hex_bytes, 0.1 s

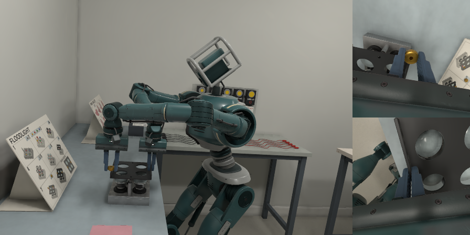R -67 450 1118, 0 100 -1, -100 0 -10, 4. L -201 402 973, -1 100 2, -99 0 -11, 23. Base. Camera 574, 2 20 98, 100 -9 0

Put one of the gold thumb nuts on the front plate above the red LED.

8027F78247FA807801FFF800800800800800800DC0800800800
